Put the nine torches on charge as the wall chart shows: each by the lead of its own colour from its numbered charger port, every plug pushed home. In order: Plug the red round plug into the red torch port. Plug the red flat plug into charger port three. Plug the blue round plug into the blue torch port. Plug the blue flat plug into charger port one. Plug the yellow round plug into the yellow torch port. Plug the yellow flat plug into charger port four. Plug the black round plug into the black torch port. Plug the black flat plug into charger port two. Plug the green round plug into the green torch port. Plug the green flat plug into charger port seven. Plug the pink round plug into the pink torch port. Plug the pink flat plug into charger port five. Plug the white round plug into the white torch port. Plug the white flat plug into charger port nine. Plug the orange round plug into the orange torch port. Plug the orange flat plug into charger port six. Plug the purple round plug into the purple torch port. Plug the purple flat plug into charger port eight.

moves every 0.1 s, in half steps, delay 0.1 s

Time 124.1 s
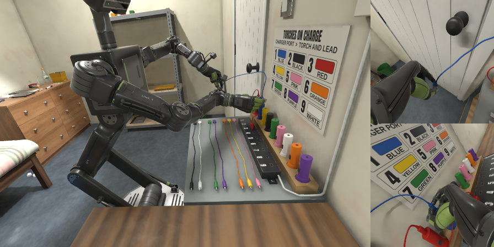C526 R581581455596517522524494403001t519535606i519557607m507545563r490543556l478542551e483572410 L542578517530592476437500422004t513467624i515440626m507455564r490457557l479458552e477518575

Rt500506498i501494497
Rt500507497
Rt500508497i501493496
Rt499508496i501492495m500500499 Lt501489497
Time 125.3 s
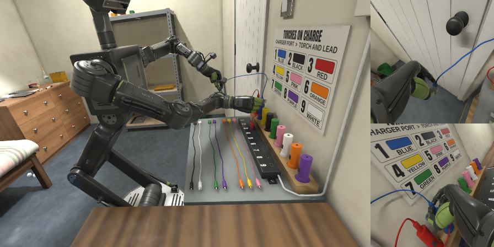C526 R581583455596521519524477406000t522537606i519557607m507545563r490543556l478542551e484570411 L542578517530592476437500422004t512467624i515440626m507455564r490457557l479458552e477517575

R496518495492500499500
R499506496503500503500
R499498496515502506500
R497496497514502504500
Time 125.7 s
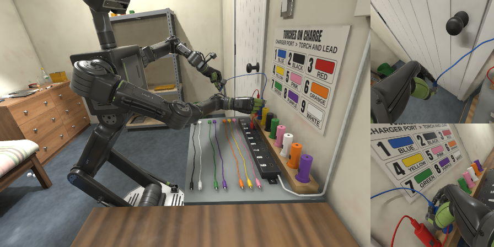C526 R581584455596522519524476406000t522537606i519557607m507545563r490543556l478542551e484570411 L542578517530592476437500422004t512467624i515440626m507455564r490457557l479458552e477517575

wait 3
Rt498513492i503486491
Rt499505498i501495498
R497496497t500499500i500501500
R495496497501500502500t500497500i499503500
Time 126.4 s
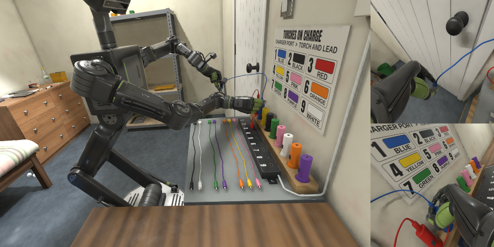C526 R581584455596522519524480405000t520536606i519557608m507545563r490543556l478542551e484570411 L542578517530592476437500422004t512467624i515440626m507455564r490457557l479458552e477517575

R486490496505500506500t500495500i499505500e509490485
R475484492509502511500t499492501i499507499m500499505r500498503l500500503e511486473
R462480485510500515500t498495501m500500506r500499503l500499503e507494458
R453480477507496518500t498498500i500503500m500500506r500498507l501498506
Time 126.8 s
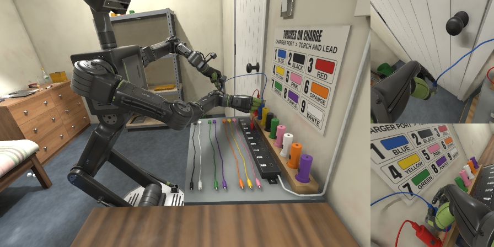C526 R578582454595525520524485404008t520531607i518562608m507545564r490543557l478542552e485569407 L542578518530592476437500422004t512467624i515440626m507455564r490457557l479458552e477517575

R448482465497488515500t498500499m500500505r500500504l500499503
R445486455486478511500m500499505r500500504l500500503
R444490448482474510500r500500502l500500502
R447492451481474508500r500500502
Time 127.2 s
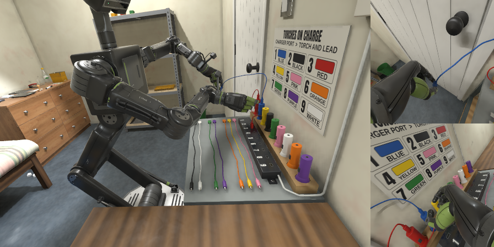C526 R567580448589536527534486407011t518529606i518566608m507544572r490541563l478540557e483571391 L542578517530592476437500422004t512467624i515440626m507455564r490457557l479458552e477517575

R455492462484478506500
R467494473488484505500m500500501r500499501l500500501
R481496487r500499501
R493496495498496501500
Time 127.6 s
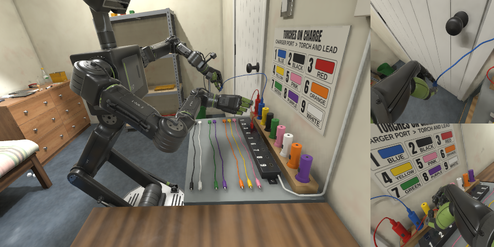C526 R557579440582545536549478416011t518529606i518566608m507544574r490541565l478540558e479570374 L542578517530592476437500422004t512467624i515440626m507455564r490457557l479458552e477517575

Rr500500501l501499501
hold
B500499500
B500490505
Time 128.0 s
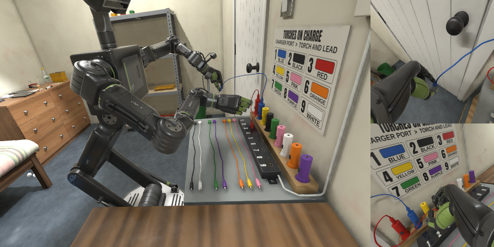C526 R557579440581545537551478417011t518529606i518566608m507544574r490540566l479539560e478569373 L542578518530592476437500422004t512467624i515440626m507455564r490457557l479458552e477517575

B501476513
B502465520
B501463520
B500473514
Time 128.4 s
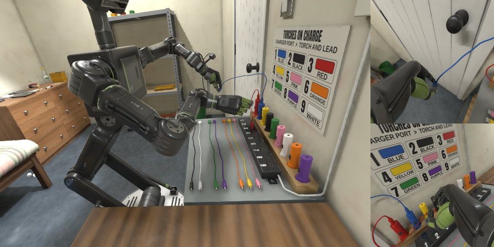C526 R557579437580546540553478418011t518529606i518566608m507544574r490540566l479539560e480569366 L539579514531592477440500420004t512467624i515440626m507455564r490457557l479458552e473517568

R498498507
R498498517497500500500
R500498518
hold
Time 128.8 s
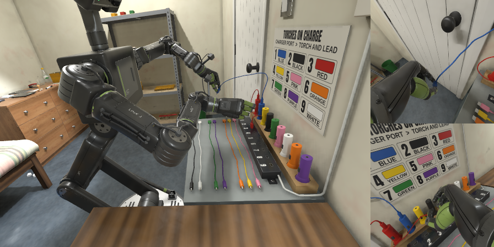C526 R556579432579545542555478420011t518529606i518566608m507544574r490540566l479539560e482569361 L537578508531592478442501419004t512467624i515440626m507455564r490457557l479458552e468518563

hold
hold
hold
hold
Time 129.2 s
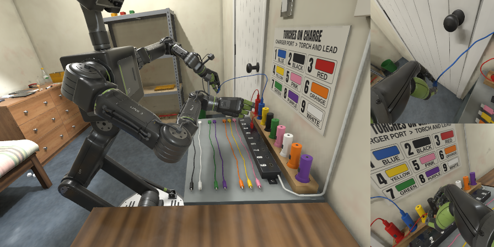C526 R556579433579546541555478420011t518529606i518566608m507544574r490540566l479539560e482569361 L537578509531592478442501419004t512467624i515440626m507455564r490457557l479458552e469517563

hold
hold
hold
R494500487495496504500t499494500i499506500 L500498487499498498500
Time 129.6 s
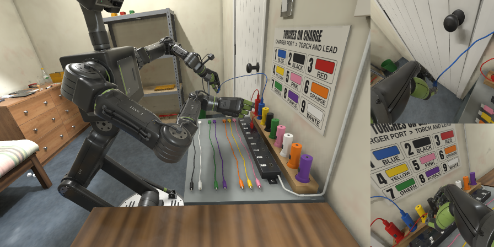C526 R556579433579546541555478420011t518529606i518566608m507544574r490540566l479539560e482569361 L537579510531592478442500419004t512467624i515440626m507455564r490457557l479458552e468517563

R490504475489492506500t497485505i497517506 L502500477497496497500
R485506460482486510500t498482513i497523517 L506502466496492495500
R483510451477480513500t501481517i499515516 L510504458495490494500
R480510447476478515500t501489512e483462429 L510506453495488494500
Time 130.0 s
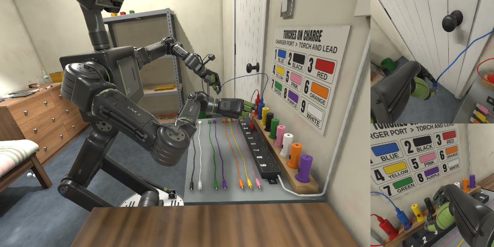C526 R554580429574552542561474425032t516516612i515582617m507544574r490540566l479539560e480568355 L538579506534591477444500417004t512467624i515440626m507455564r490457557l479458552e472517560

R480510447475480513500t501494505i501502502e481458433 L510506453495488494500
R478510448475480513500t499498501i500502500 L509504454495488494500
R479510450476480515500t500499500 L510504456495488494500
R479512450474478516500t499499500 L509506454495490494500
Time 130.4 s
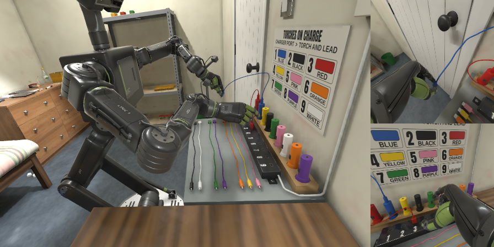C526 R550583417561567541574469440048t517504624i515590625m507544574r490540566l479539560e475560341 L541580496540589477452499412004t512467624i515440626m507455564r490457557l479458552e482518552

R481510448473478514500t499500500 L510506453495490494500e542502450
R481510448475480513500 L510506453495488494500
R479512450476480515500e474456459 L510504456496488493500
R481510451474480516500 L510506456495490494500
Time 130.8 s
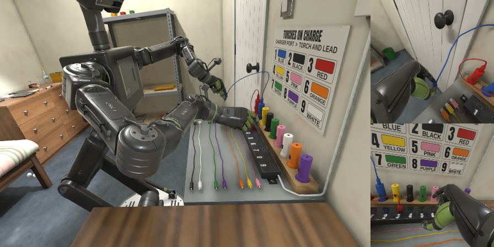C526 R545587406547581536585468459049t515503624i515590625m507544574r490540566l479539560e469552330 L543582486545586477459497409004t512467624i515440626m507455564r490457557l479458552e491519542

R481510451473480514500 L511506457495490494500
R481512451473480514500 L510506456495488494500
R481512451476480515500 L510506456495488494500e526542456
R481512451476480515500 L510506456494490492500e517564468
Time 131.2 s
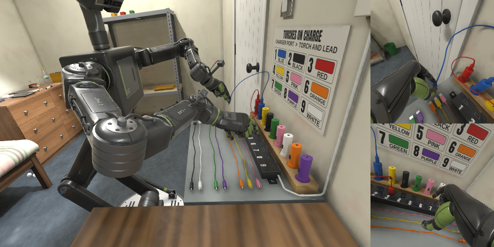C526 R541590396533591525594472478049t515503624i515590625m507544574r490540566l479539560e463543322 L546584476551583478467496406004t512467624i515440626m507455564r490457557l479458552e498522532

R479512452474478516500 L510506458494490492500e513572466
R480512454473478514500 L510506458494488492500t502488497i502511497e513566459
R480512454475480513500 L510506456495488494500t502489497i502510497e512560451
R480512454475480513500 L512506454495488494500e509556451
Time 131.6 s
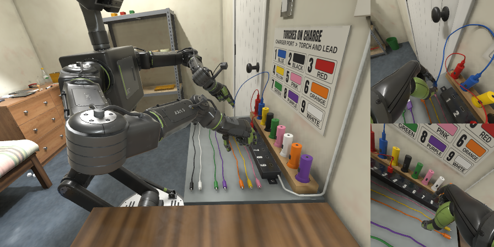C526 R536594385519597511598481498049t515503624i515590625m507544574r490540566l479539560e458537318 L549585467557580479475493404004t512467624i516440626m507455564r490457557l479458552e501535524

R479512452473480514500 L514508457494488492500e505554449
R479514452473480514500 L526514466491484489500e501554450
R480514454474480516500 L539518475490482488500e496556451
R479514455474480516500 L543526483491480489500t502489497i501511496e493554454
